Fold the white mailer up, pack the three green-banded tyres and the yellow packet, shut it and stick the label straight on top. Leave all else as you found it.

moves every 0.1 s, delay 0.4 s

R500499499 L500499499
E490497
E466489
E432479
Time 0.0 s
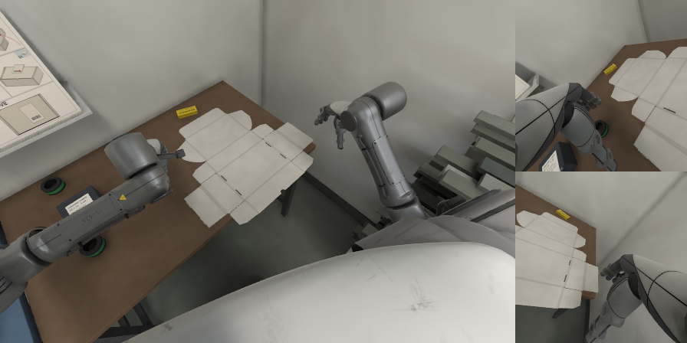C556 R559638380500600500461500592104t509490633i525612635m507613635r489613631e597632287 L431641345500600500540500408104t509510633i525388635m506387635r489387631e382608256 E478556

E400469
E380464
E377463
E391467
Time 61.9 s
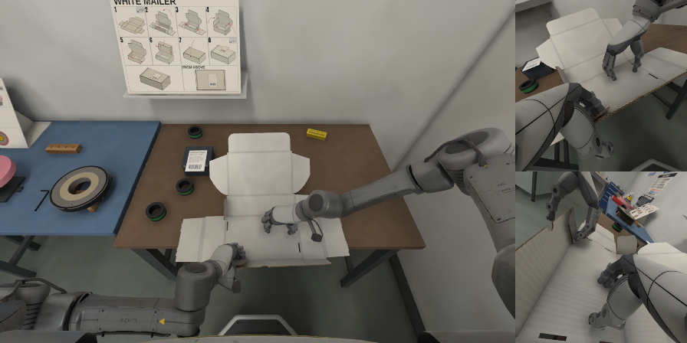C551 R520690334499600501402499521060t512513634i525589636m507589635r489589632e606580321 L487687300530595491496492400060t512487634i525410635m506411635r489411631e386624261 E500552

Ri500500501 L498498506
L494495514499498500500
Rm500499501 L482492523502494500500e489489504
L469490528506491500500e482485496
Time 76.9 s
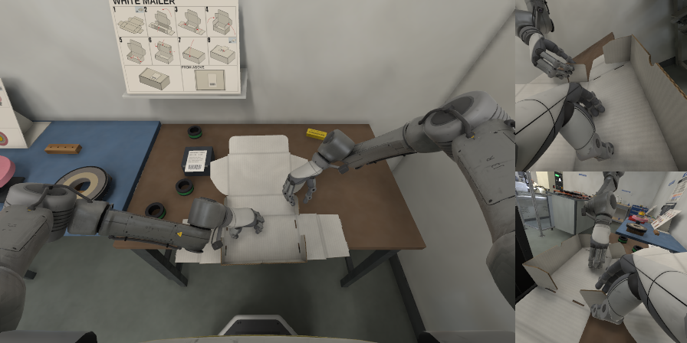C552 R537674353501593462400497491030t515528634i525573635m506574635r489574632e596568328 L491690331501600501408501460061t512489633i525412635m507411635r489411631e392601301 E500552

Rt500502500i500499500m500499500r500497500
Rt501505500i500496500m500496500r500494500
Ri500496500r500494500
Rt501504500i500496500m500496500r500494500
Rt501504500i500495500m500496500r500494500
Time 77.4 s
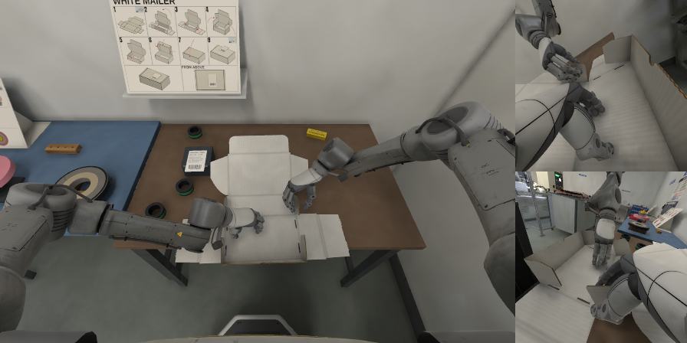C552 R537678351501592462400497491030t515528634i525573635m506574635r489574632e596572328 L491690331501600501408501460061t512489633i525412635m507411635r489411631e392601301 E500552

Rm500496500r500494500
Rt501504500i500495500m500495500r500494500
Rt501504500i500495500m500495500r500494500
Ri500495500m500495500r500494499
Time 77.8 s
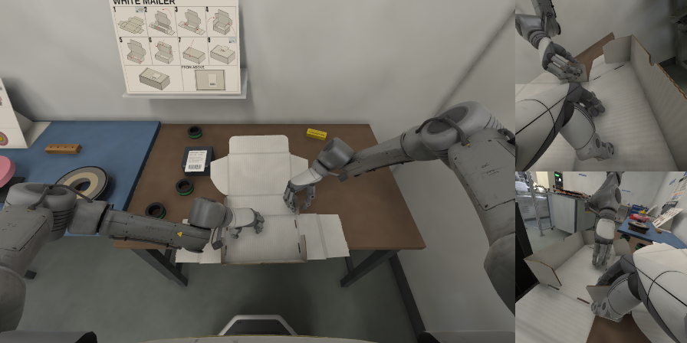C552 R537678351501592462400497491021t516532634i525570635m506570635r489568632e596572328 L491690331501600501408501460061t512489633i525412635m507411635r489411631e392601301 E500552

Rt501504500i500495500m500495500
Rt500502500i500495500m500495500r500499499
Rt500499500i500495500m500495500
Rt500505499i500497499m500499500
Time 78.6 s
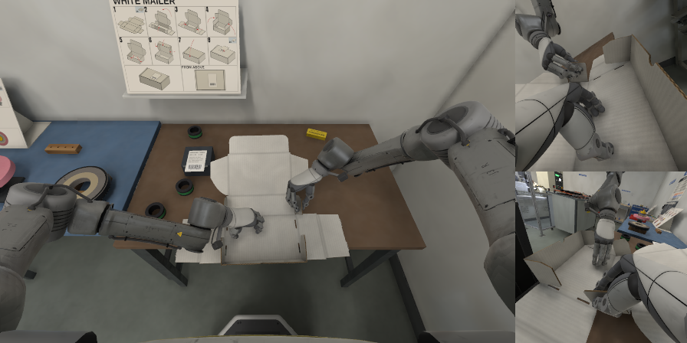C552 R537678351501592462400497491002t517539634i525558636m506558635r489558632e596572328 L491690331501600501408501460061t512489633i525412635m507411635r489411631e392601301 E500552

Rt502526488
Rt502526488
Rt502526488
Rt502526488
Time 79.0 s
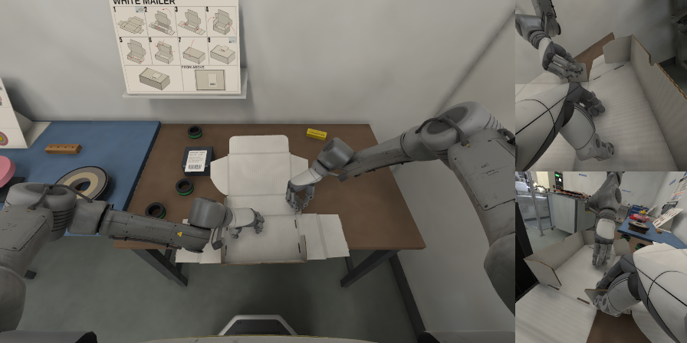C552 R537678351501592462400497491000t517543633i524556635m506558635r489558631e596572328 L491690331501600501408501460061t512489633i525412635m507411635r489411631e392601301 E500552

R499500498501501499500t502526488
R497502493504505497500t502526488r500494498
R495504486508509495500t502526488
R493508480513513493500t502526488r500495498
R492512476517516492500t502526488
R493515477522518494500t501526488i497484492m500493497
R494517480525517497500t501526488
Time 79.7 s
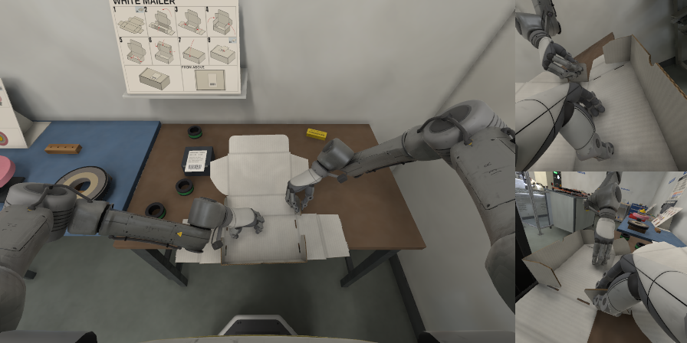C552 R537678350501593463400498492000t517543633i525556635m506557634r489558631e597570327 L491691331501600501408501460061t512489633i525412635m507411635r489411631e392601301 E500552

R495518483525515498500t501526488m500494498
R494519486522513498500t502528488i492487494
R495518491514510499500t502528487
R497516496506506501500t502528487i492486493m500495498
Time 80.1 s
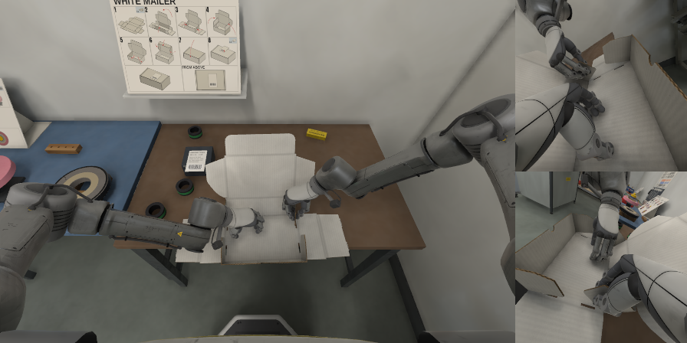C551 R533682343505599488402507516000t517543633i527556635m506557633r489557631e608567323 L492691331501600501408502461061t512488633i525412635m507411635r489411631e393601301 E500552

R500513497502502501500t503529487i493488494m500494498r500497499
Rt503528487i494487494
Rt503528487i496486493m500494497
Rt503528487
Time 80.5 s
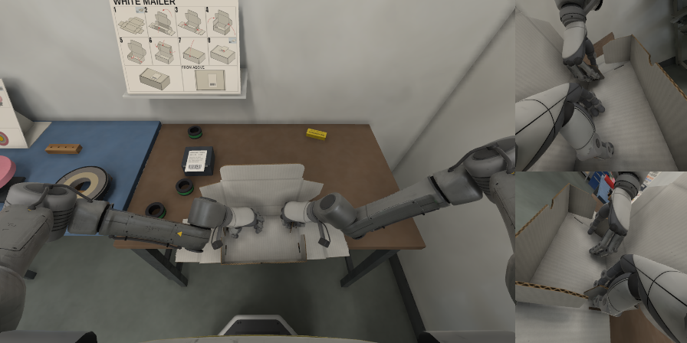C551 R531687339508598518406501535000t517542634i528555634m506556633r489556631e615580315 L491691332501600501408501460061t512489633i525412635m507411635r489411631e392601302 E500552

Rt503528487
Rt503528487 L498506499t500500501i500498500m500499500r500498501
Rt503528487 L498498499t498508502i500491502m500491501r500490501
Rt503528487 L498484499t497515501i500482501m500483501r500480501
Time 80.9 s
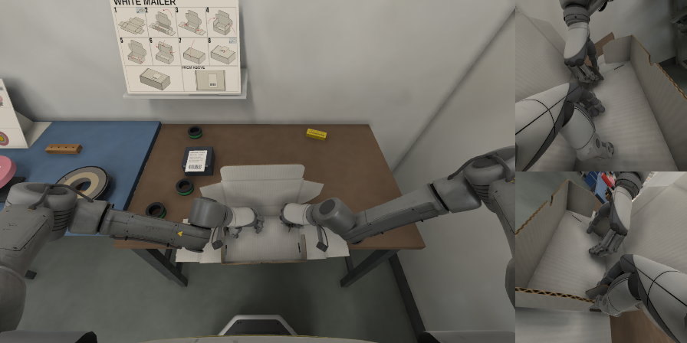C551 R530688339507598521407499537000t517543633i523556635m506556634r489557631e616583313 L491691332501600501408501461061t512488633i525412635m507411635r489411631e392601302 E500552

Rt503527487 L499464499t497517500i500482500m500479500r500483499e489477508
Rt503527487 L500450497503497499500t498514498r500488499e485474506
Rt503527487 L501446492507493500500i500494498r500494499
Rt503527488 L500446487511488500500i500497499
Rt503527488 L499448483516484501500
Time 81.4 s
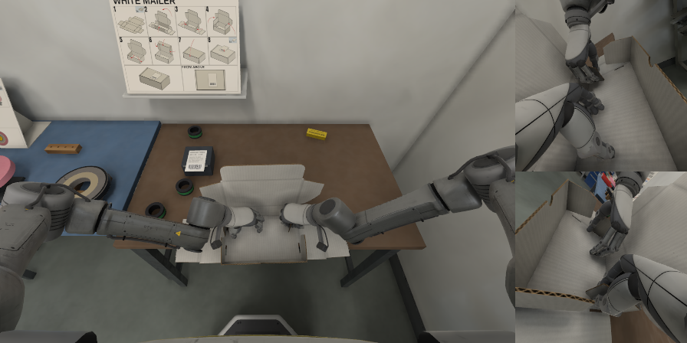C552 R530688339507598520407499537000t517543633i523556634m507556633r489556631e616583312 L491688331502600501408502460079t511496635i525401637m507402636r489400632e391599301 E500552

Rt503527488 L498456493517483501500
Rt503527487 L498471516512488500500e503507498
Rt503527487 L499485531506494500500e504493510
Rt503527487 L499495532503497501500e504490512
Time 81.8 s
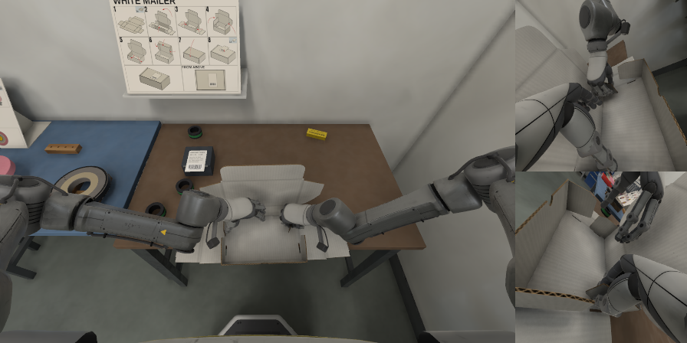C552 R530688339507598520407499537000t517543633i523556634m507556633r489556631e616583312 L491666328502599511413507452104t509510633i525389635m507388636r489387631e384594299 E500552

Rt503527488 L500499522
Rt503527488 L500500511r498498500
Rt503527488 L500500501
Rt503527488 L500500492500500500500
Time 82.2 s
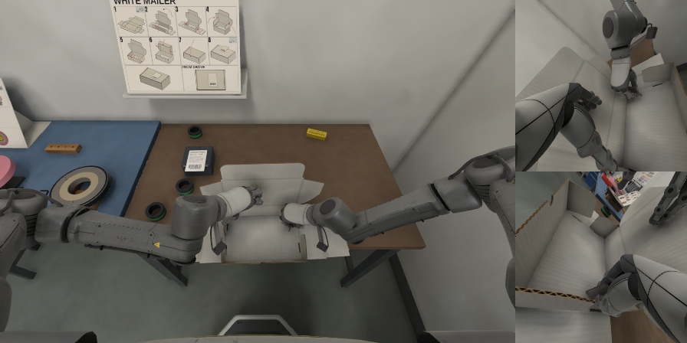C551 R531688339507598520407499537000t517543633i523556634m507556633r489557631e617583312 L490653334498596527422516439104t509510633i525388635m507388635r489388631e384597296 E500552

Rt503527487 L496500480501498498500r497497500
Rt503527487 L489503468503494495500
Rt503527488 L478506466505489491500
Rt503527488 L466509475508483486500r500501500e472525433
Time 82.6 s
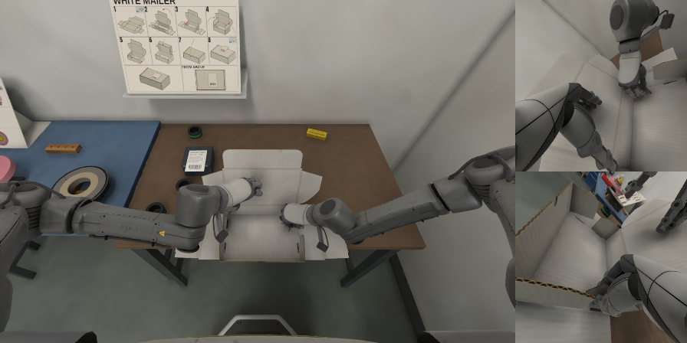C551 R531688339507598520407499537000t517543633i523556634m507556633r489556631e616583312 L489653339497596529422516439104t509510633i525388635m507388635r490388631e385596298 E500552

Rt503527488 L458512485509479483500r501501500
Rt503527488 L456514489510479483500r501501500
Rt503527488 L458515488512479483500e485514425
Rt503527488 L462516485514479484500e494513432
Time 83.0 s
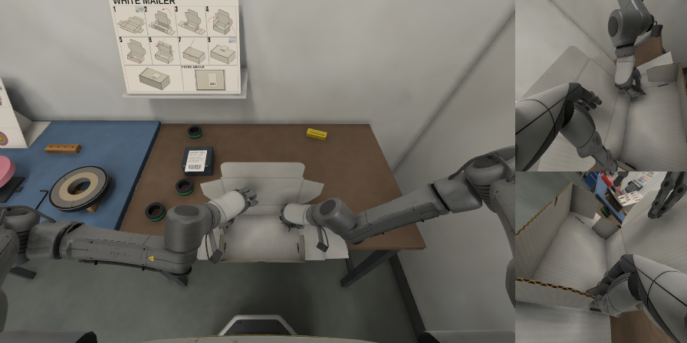C552 R530688339507598520407499537000t517543633i523556634m507556633r489556631e616583312 L485653328501595532429524434104t509510633i525388635m507387635r487385631e379603285 E500552

Rt503527487 L469519479516480486500e504517440
Rt503527487 L479523472519481490500e515524448
Rt503527488 L489526466522482493500e526530456
Rt503527488 L497527462525483495500e536533464
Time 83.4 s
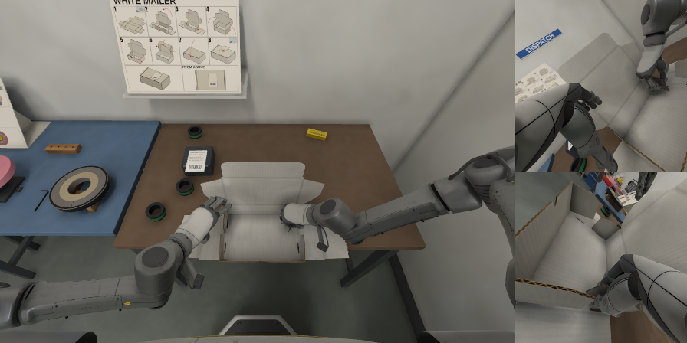C551 R531688339507598520407499537000t517543633i523556634m507556633r489556631e617583312 L468658324512587548460549422104t509510633i525388635m507387635r488386631e370610253 E500552

Rt503527488 L502530464525485497500
Rt503527488 L504536473522485499500
Rt503527488 L504539485518485500500
Rt503527487 L504539496515487501500
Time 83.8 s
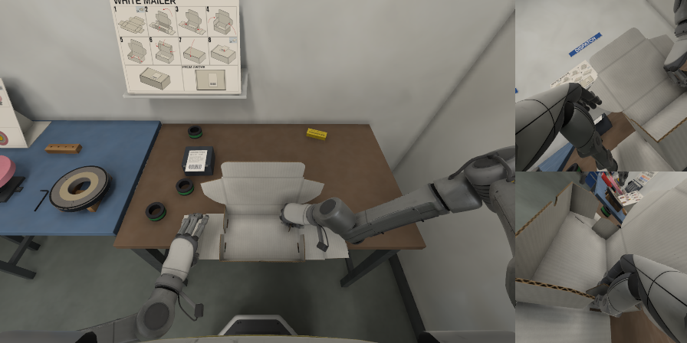C551 R531688339507598520407499537000t517543633i523556634m507556633r489556631e617583312 L458666314508569572490573432104t509510633i525388635m507387635r488386631e375619231 E500552

Rt503527487 L504531508511490502500
Rt503527488 L502516520506492501500
Rt503527488 L501505526502494500500
Rt503527488 L500500524500496500500
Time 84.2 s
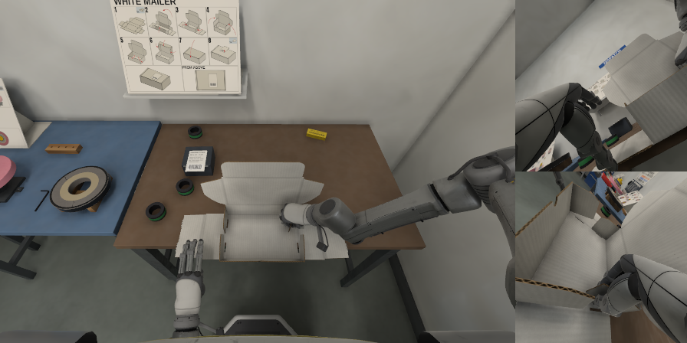C551 R531688339507598520407499537000t517543633i523556634m507556633r489556631e617583313 L457679303491541591504591459104t509510633i525388635m507387635r488386631e396634224 E500552

Rt503527488 L500500517500498501500
Rt503527488
Rt503527488
Rt503527488 L500499499
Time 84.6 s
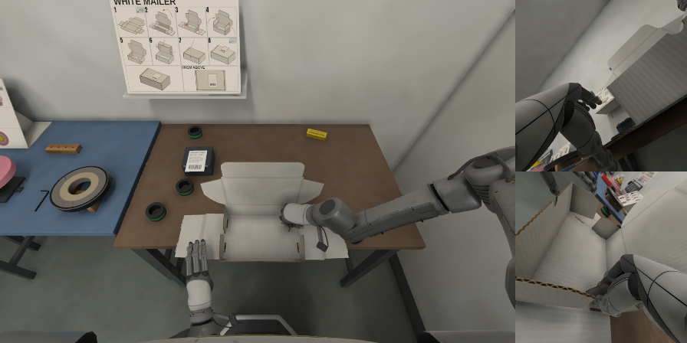C551 R530689339507598520407499537000t517543633i523556634m507556633r489556631e616583312 L458686309481529594507596471104t509510633i525388635m507387635r488386631e410641229 E500552

Rt503527488
Rt503527488 L499498503500501500500
Rt503527488 L496493508500503500500
Rt503527488 L494487510500503500500
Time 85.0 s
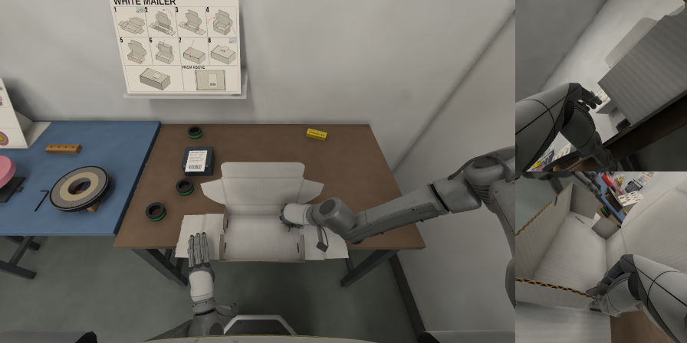C551 R530688339507598520407499537000t517543633i523556634m507556633r489556631e616583312 L457687315478529593507596472104t509510633i525388635m507387635r488386631e411642231 E500552

Rt503527488 L495480506501502500500
Rt503527488 L497475502503501500500
Rt503527488 L500472499503502499500t500498501
Rt503527488 L503472499503502498500t500497501
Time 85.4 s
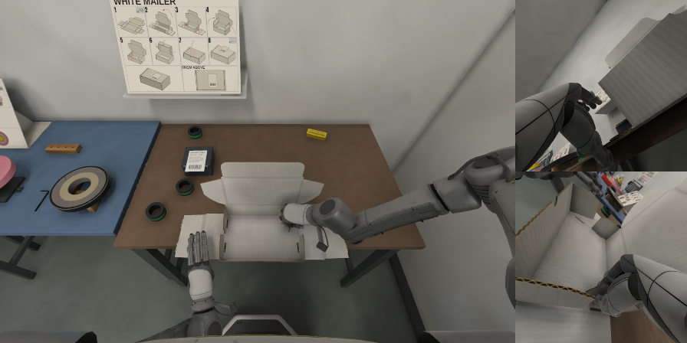C551 R530689339507598520407499537000t517543633i522556634m507556633r489556631e616583312 L457685316480529594506596472104t509510633i525388635m507387635r488386631e409641232 E500552

Rt503528488 L506472500503501497500t501495502
Rt503528487 L510474501503501495500
Rt503528487 L515477500502501494500t501494502
Rt503529487 L518482501500502492500t501494502
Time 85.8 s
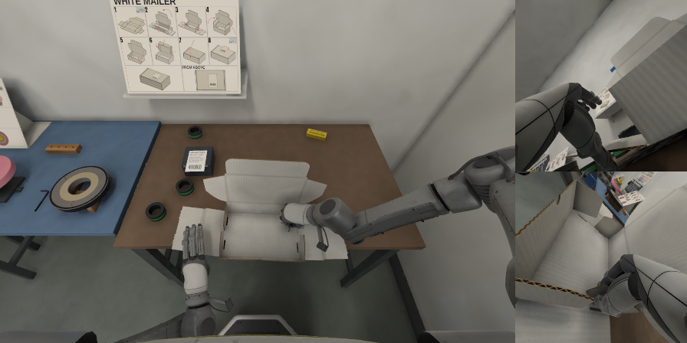C551 R531688339507598520407499537000t517543633i522556634m507556633r489556630e617583312 L455676317482527595506596473104t508513632i525388635m507387635r488386631e402638232 E500552

Rt503529487 L517488502497502489500
Rt503529487 L512495505492502487500
Rt503529487 L507501507487502488500t501495501r500501500
Rt503529487 L503506508483503490500
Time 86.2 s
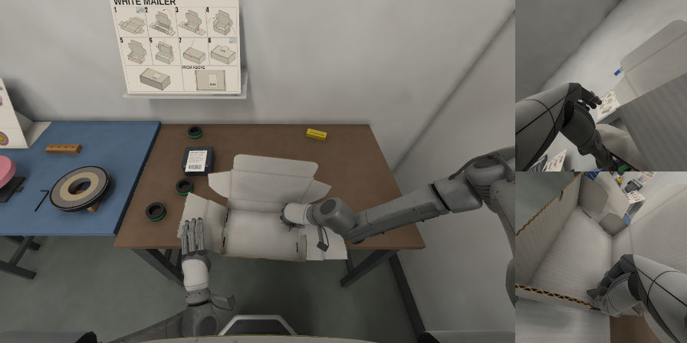C551 R531688339507598520407499537000t517542633i522555634m507555633r489555630e617583312 L459665318486525596512596476104t508512632i525388635m507387635r488386631e400637232 E500552

Rt503529487 L502510507480503494500
Rt503529487 L503512502478503499500e493497494
Rt503529487 L505511491478503503500t500498501e494497490
Rt503529487 L509505480478503507500m498503501e498498483
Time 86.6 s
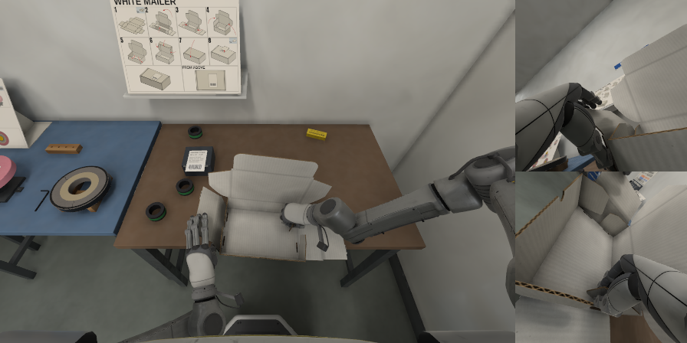C551 R531688339507598520407499537000t517542633i522555634m507555633r489555630e617583313 L464662319492534594524592468104t509511633i525388635m507387635r489384631e401637230 E500552

Rt503528487 L517495472478503512500t500499500e507501478
Rt503528487 L523492472483502512500m498502500e518506481
Rt503528487 L525498483494499507500t500502499m500500499r504503501
Rt503528487 L524505499501498503500t500503499r506504502
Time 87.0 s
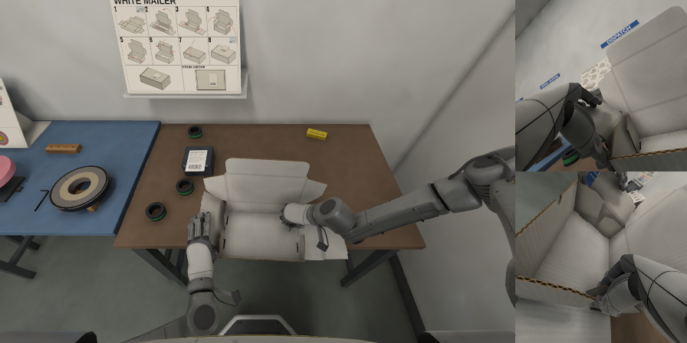C551 R531688339507598520407499537000t517542633i522555634m507555633r489555630e617583312 L465668319498562578524576440104t509508633i525388635m508386635r488387631e397635227 E500552

R500509498499500500500t503528487r500499500 L523507514m501499500r509506502
Rt503528487 L522507520t500502500r513508502
Rt503529487 L522508518495506501500r518511503
Rt503529487r500500501 L522509514490509501500r519514504
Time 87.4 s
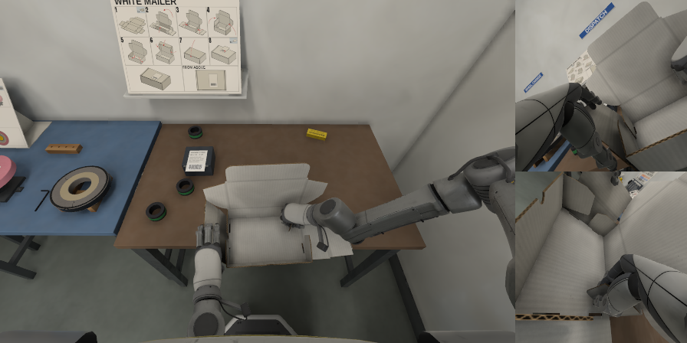C551 R531689340508598520407500537000t517542633i522556634m507555633r489554630e617583313 L472667309489577563515564425103t509507633i525388635m506389635r481383630e403637220 E500552

Rt504530486 L520509511487512501500r521516504
Rt504532486 L519510510483515500500r523518505e495500519
Rt504534485r500499499 L516512510478516500500r525520505e491498524
Rt503526488r500500499 L506511510476515501500r514518503e489497526
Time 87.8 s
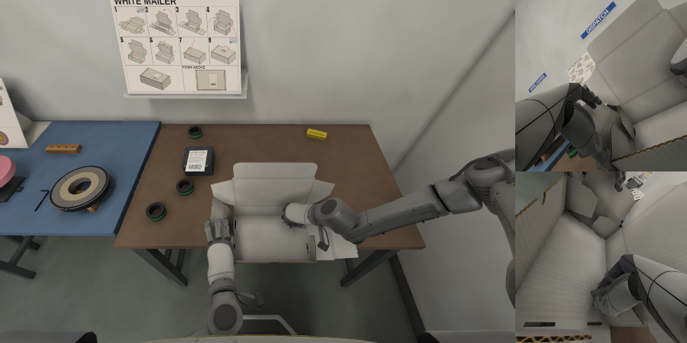C551 R533690340509597521408500538000t517540634i522556634m506552632r489551629e617584312 L478669315488576564518565426104t509511633i525388635m506387635r474378628e411641224 E500552

Rt503526488 L501507509476513501500r508509501e490496529
R499502498t503526488 L500504506475512502500m496500500r506505501e492496534
Rt503526488i499487494 L500499503474512503500r504501500e493494539
Rt503526488 L499496501473515504500m495502501r503499500
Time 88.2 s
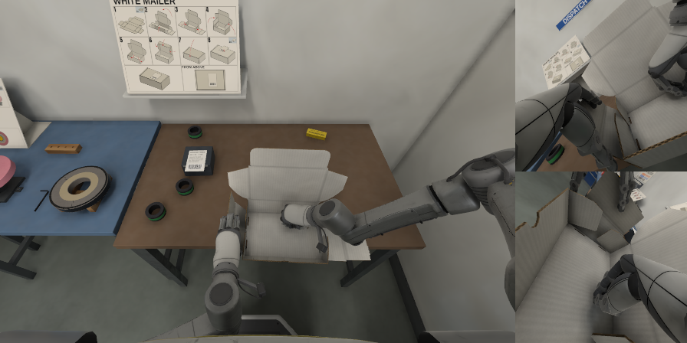C551 R531690339508598520407500538000t518545633i522554633m506551631r489551630e616584312 L484672319498588548507548412104t509510633i525388635m508387635r493392632e410641230 E500552

Rt503526488i499486494m500498500 L496495501474519506500m495503501r503498500
Rt504519492i500490497m500500501r500501501 L491496502477524507500m495504501r503496499
Rt502510496i501495499m500502502r500502501 L488499503481529507500r502495499
Rt500502498i501500500m500504502r500503501 L486503504485531506500m495505501r502494498
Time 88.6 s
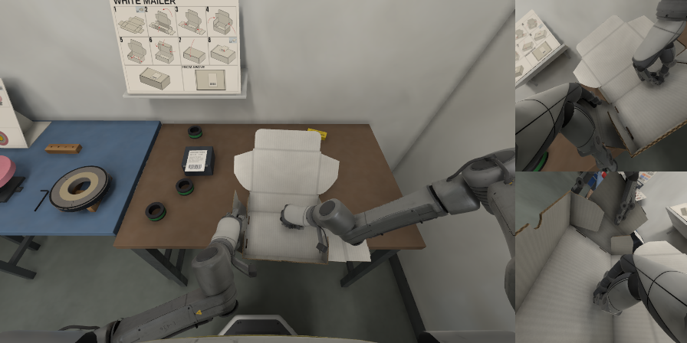C551 R531690339508598520407500537000t518545633i522554634m506551631r489551629e616584312 L484673321502598517490517402104t509510633i525388635m509385635r495398633e406639242 E500552

Rt500499500i501502501r500503501 L487507504489531505500m496507502r504493497
Rt500500499 L492508503493520503500m496508502r504492497
R500500500m500501501 L501500499500498500500m497510502r506489496
Ri501504502 Lm497512502r507487496
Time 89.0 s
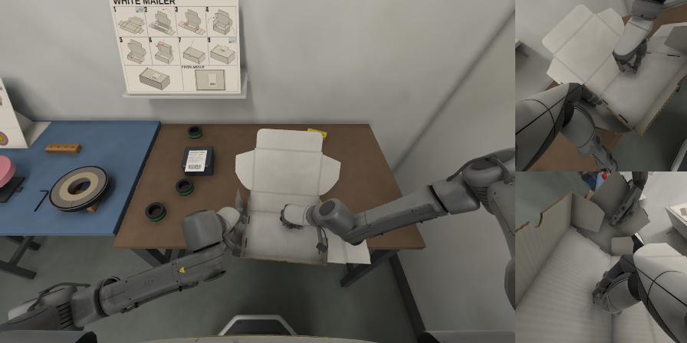C551 R531690339508598520407500537000t518545633i524553634m506552632r489552630e616584312 L481671320493599489458488410104t509510633i525388635m507383634r492396634e397632261 E500552

Lm497513502r507486495
Lm496513502r506485494
Lm496514502r506485493
Rt501506499i500501500m500499500 L499501499499500500500m496515502r507484493
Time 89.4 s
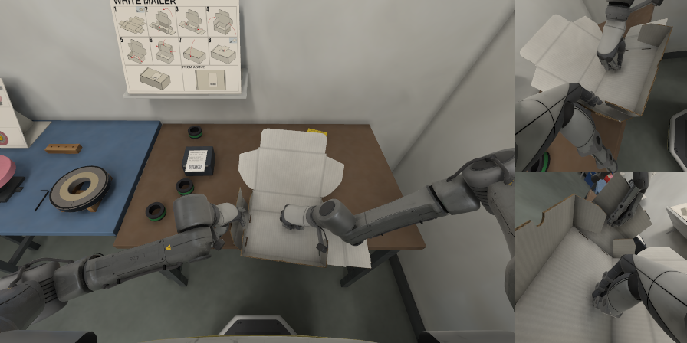C552 R531690338508598519407500537000t517540633i524552634m506556634r489555631e616584312 L478670321488599488440483422104t509510633i525388635m506382634r488396634e392625267 E500552

R501503499t503514495i499497498m500497498r500499500 L501503498498497501500m496516502r507483492
R501505498t501505499i500501500m500499500r499500500 L502505497496495501500m496518503r507482492
Rt500501500i500502501m500501500 L498507498494506502500r507483492
R501505498i501502501 L492509501494522504500m495519503r507484492
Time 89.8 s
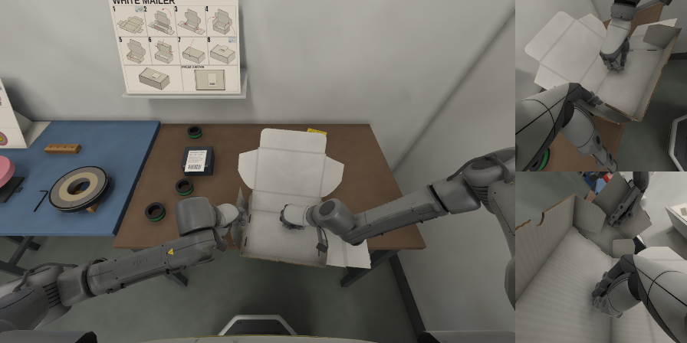C552 R531690338508598520407500537000t517541633i525553635m506556635r489555631e616584312 L478670321488598487442483420104t509510633i525388635m507382634r489393633e392626266 E500552

Rt500501499i501503501 L491510502495521503500m495520503r508484492
Rr501500500 L495511500495511502500m495521503
Rt501505498i500503501m500499500 L499510498495505502500m495522503r510483491
Rt503517494i499496498m500496498r500499499 Lm495523503r513483491
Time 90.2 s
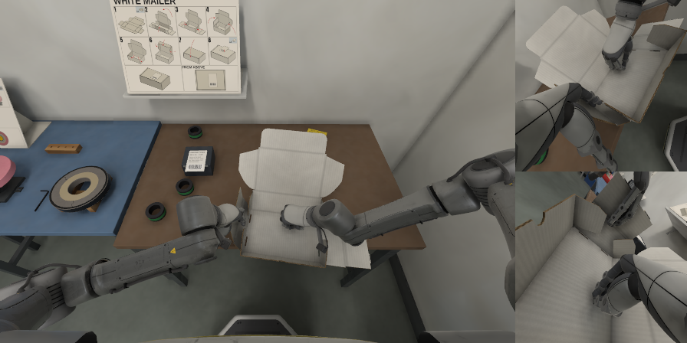C551 R531690339508598520407500537000t517543633i524553634m506555634r488555631e616584312 L479670321489598484446481418104t509510633i525388635m507383634r488388632e393626268 E500552

Rt506528489i498490496m499493497r500497499 L502509497m495524503r514482490
R501506500t506529488i498489495m499494497 L501506498497503502500m495525503r515481490
R501509499 L499502499499501501500m495526503r516480489
R502512498r500499500 L500499499499498501500m495527502r514480489
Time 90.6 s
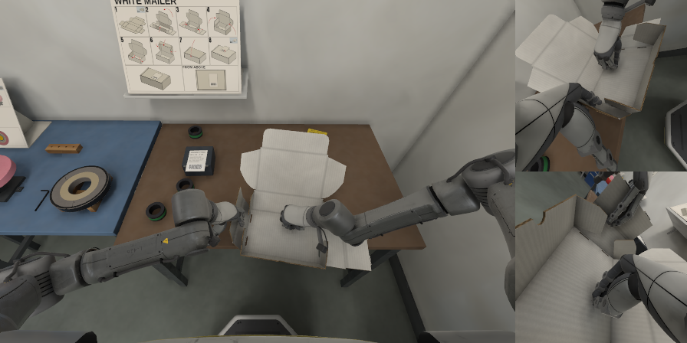C551 R531690339508598520407500537000t517541633i524552633m506555634r489555631e617584312 L476670323485598486432480429104t509511633i525388635m507382634r484389632e389622271 E500552

L501498498498498501500m494528502r515480489
R501499499500500500500t503527487 L500500500501502500500m493529502r516481489
Rt503526487 Lm493530502r516481489
Rt503525488 Lr517481489
